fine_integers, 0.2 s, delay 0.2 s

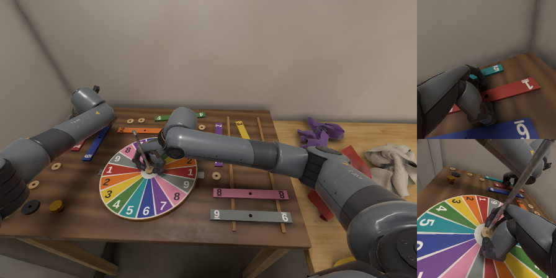R 499 92 18, -25 17 -95, 64 77 -4, 10, tips 17 28 107, 26 66 109, 6 45 64, -14 43 57. L 768 345 -1, 27 -4 -96, -5 -100 3, 24, tips 17 -19 107, 26 -74 109, 6 -44 75, -13 -41 67. Base. Camera 128 -18 524, 67 -15 -72, -22 -98 0
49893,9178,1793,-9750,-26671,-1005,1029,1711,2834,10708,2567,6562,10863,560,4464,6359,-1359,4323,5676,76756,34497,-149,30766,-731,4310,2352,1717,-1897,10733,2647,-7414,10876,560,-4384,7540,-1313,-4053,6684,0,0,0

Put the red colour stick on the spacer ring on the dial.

49875,9153,1799,-9754,-26672,-1006,831,1711,2833,10709,2567,6513,10863,560,4476,6393,-1348,4327,5667,76566,34150,-261,30789,-528,4309,1035,1729,-2947,10747,2546,-6349,10878,560,-4387,7579,-1312,-4049,6617,1,0,7
